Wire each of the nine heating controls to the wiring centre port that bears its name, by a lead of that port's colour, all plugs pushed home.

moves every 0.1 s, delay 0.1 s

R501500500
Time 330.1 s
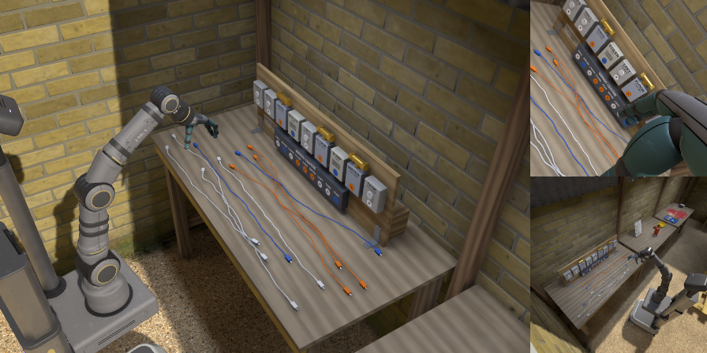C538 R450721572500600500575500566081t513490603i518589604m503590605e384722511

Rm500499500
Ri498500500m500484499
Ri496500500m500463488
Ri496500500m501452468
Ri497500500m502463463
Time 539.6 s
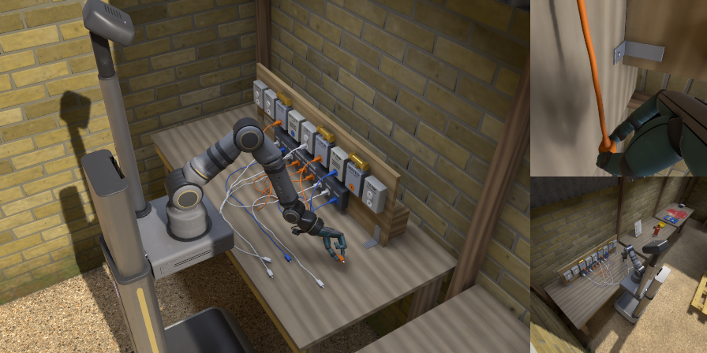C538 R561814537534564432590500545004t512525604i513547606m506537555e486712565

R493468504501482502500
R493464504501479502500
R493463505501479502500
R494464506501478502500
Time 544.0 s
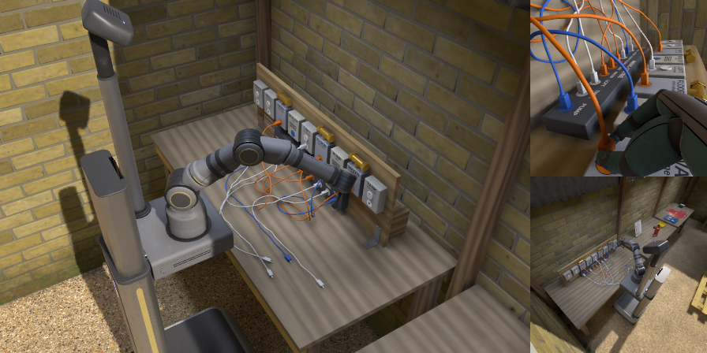C538 R569783587553578533448499585003t515527604i514547606m506537553e489713549

R514501507t502528487
R514502506
hold
hold
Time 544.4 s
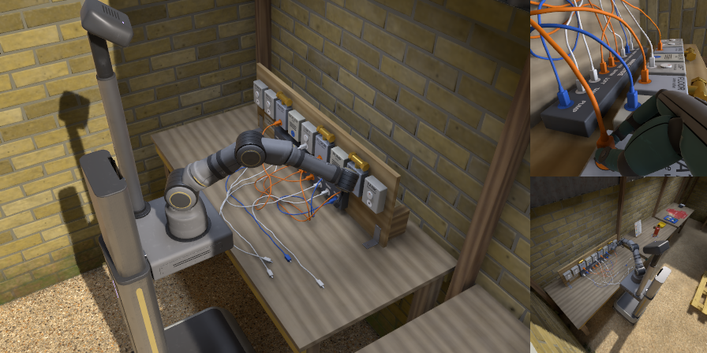C538 R570783588553578533448499585002t517527604i514547606m506537553e490715550

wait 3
R506500503t499515495i502484493
R502500502t499500500i500499500
R501499501t500499500i500501500
R500499500t500499500i500502500e497497495
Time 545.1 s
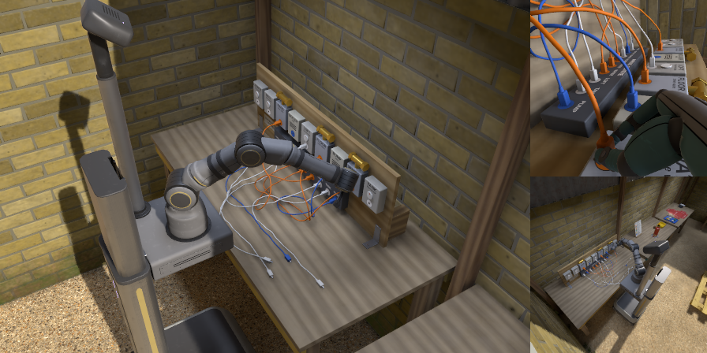C538 R570783588554578533448500585004t517526604i513547606m506537553e490714550

R499500499t500499500i500502500
R496499497500500500500t500498500i500503500
R490492494t498492500i500511499m500500502
R483485490t497487499i500515499m500499506
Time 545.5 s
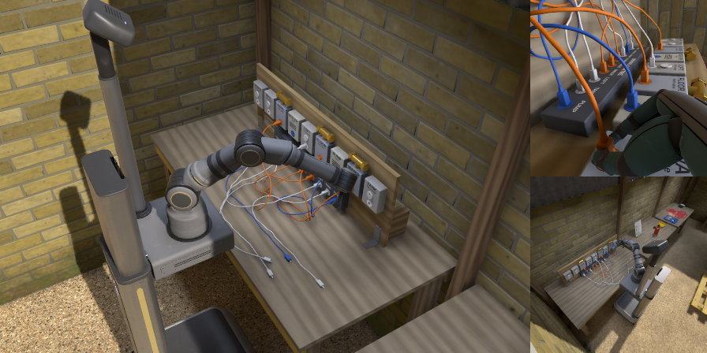C538 R569783587554577533448500585008t517523604i513551606m506537553e488712548

R476478485500502500500t497484500i500518500
R472477480500505499500t497488500i499513500m499500505
R470482473500511499500t498495500m499500504
R470489469499516498500
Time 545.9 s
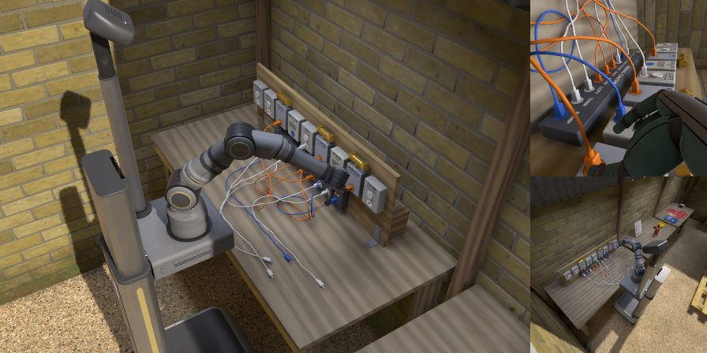C538 R560776581556577531452500588032t514508604i513569606m505536560e477701546

R472496467499519498500i500501500m500500502
R475500468499520498500
R479504469499520498500
R482507470499520498500
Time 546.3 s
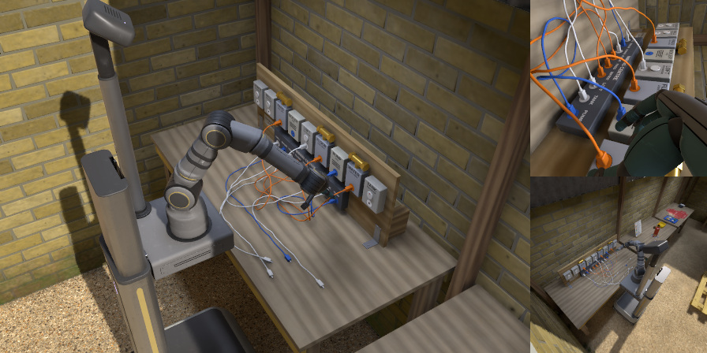C538 R552774570564575517471502596033t513508604i513571605m505536562e466694545

R485510471499520498500
R488513471499520498500
R491516472499520498500
R494519473500521498500
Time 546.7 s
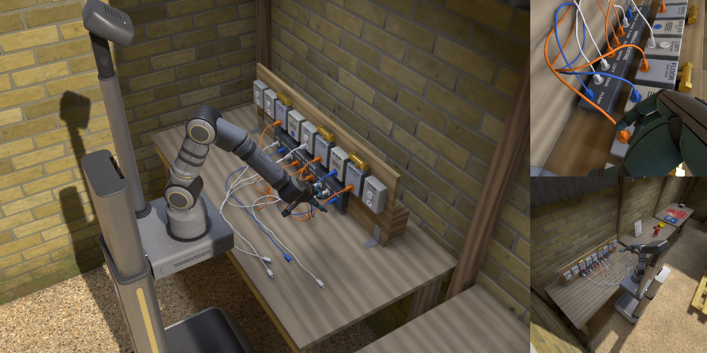C538 R546777558568573499497503600033t513508604i513571605m505536562e458691545

R496522474499521497500
R498524474499521497500
R500527474499520498500
R502529475499520498500
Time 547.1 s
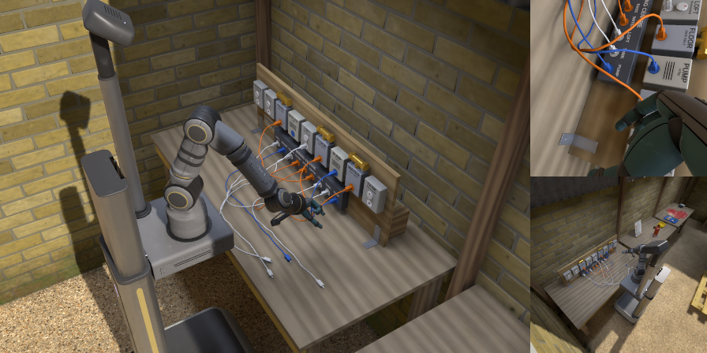C538 R544786546567571478527503596033t513508604i513571605m505536562e459691544

R503530475499521498500
R503529476499521497500
R502529475499521497500
R501530475499521497500
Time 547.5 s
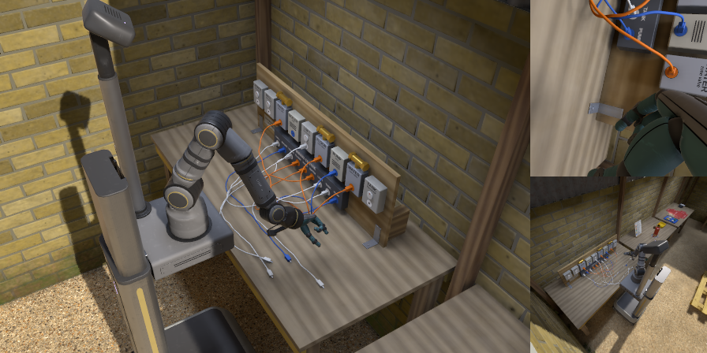C538 R545796537562569463549503587033t513508604i513571605m505536562e465694543

R500530475499521497500
R499529475499521498500
R498528476499520498500
R497527477499519498500
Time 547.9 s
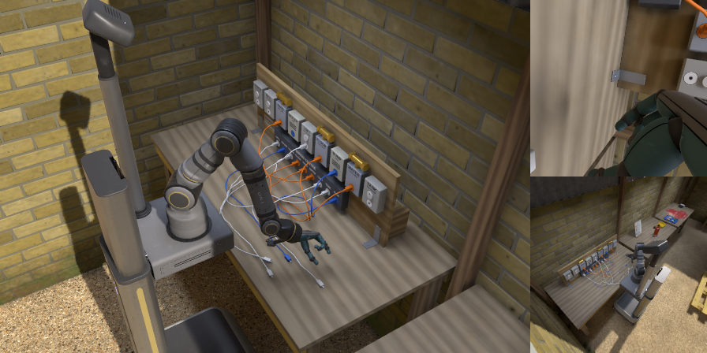C538 R544809526551566445573502569033t513508604i513571605m505536562e479703544

R497522481499516498500
R497517486499512498500e515515499
R498509492499507499500e509509498
hold
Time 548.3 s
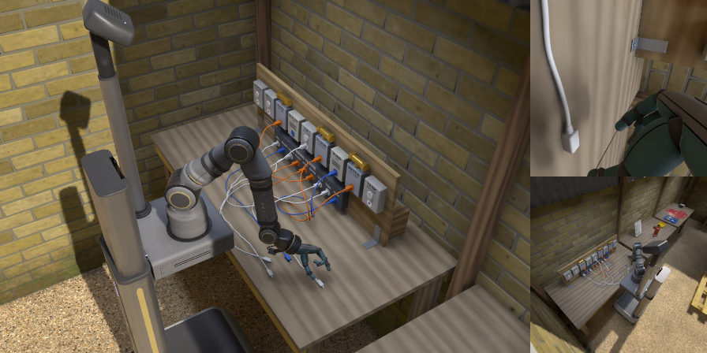C538 R543817519541564435584500554033t513508604i513571605m505536562e485709544

R500501500500501500500
hold
hold
R501501500t500504500i500498500
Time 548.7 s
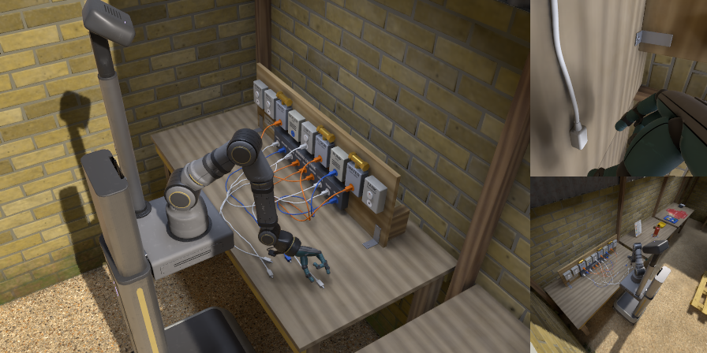C538 R543817519540564435585500552033t513508604i513571605m505536562e485709544

R501504501t500506500i500495500
R500507502
R500510502t500505500i500495500
R500514501t500504500i500495500
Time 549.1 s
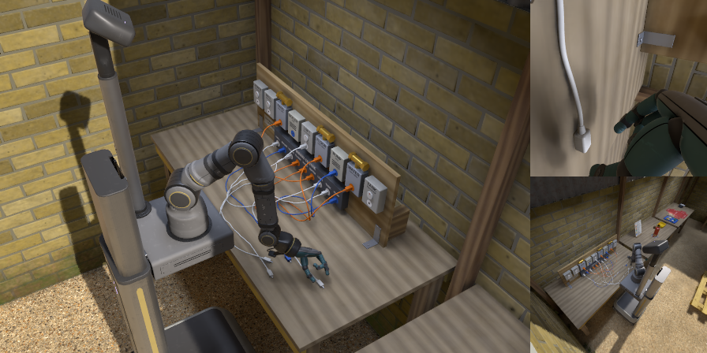C538 R543819519540564435585500552026t513513604i513566605m505536562e486710544

R500517501i500495500
R500516501t500503500i500495500
R500512501t500503500i500494500
R500507501t500504500i500494500
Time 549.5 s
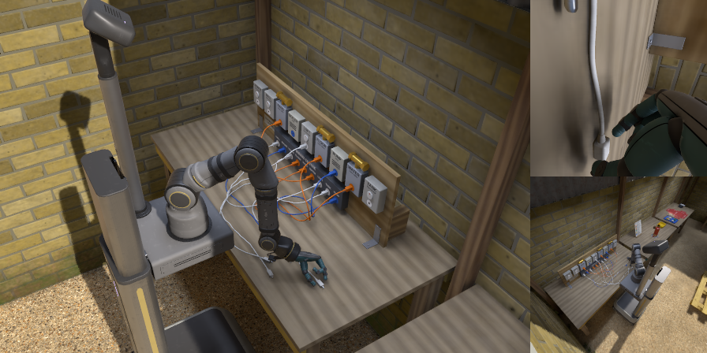C538 R543825519540564435585500552019t513517604i513560606m505536562e491716544

Ri500494500
Rt499504500i500494500
Rt499504500i500494500
Rt500504500i501494500
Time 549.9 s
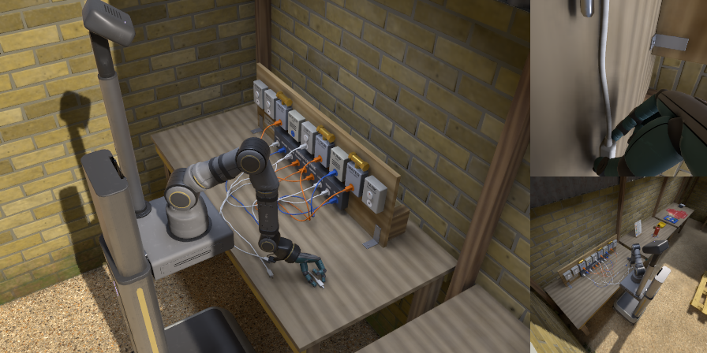C538 R543826519540564435585500552011t513521604i513553606m505536562e491717544

Rt500504500i501494500
R501497500t500504500i501494500
R501493500t500504500i500494500
R500486500t500501500i500496499
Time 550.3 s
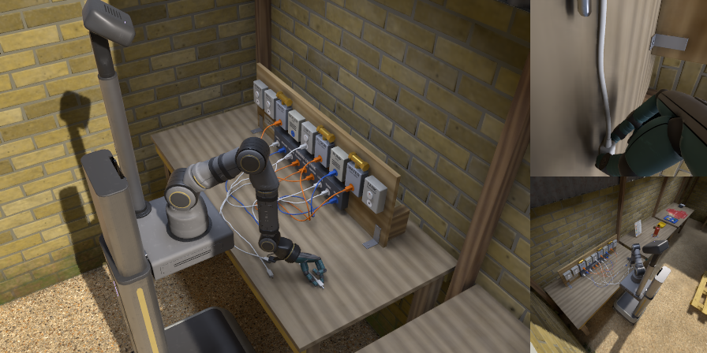C538 R543825519540564435585500552006t513524605i514548606m505536562e491716544

R500481500t501505498i501493497m500500499
R500477500t501510497i502489495m500500497
R500477500t502513496
R500484500t501517496i502490496m500500497
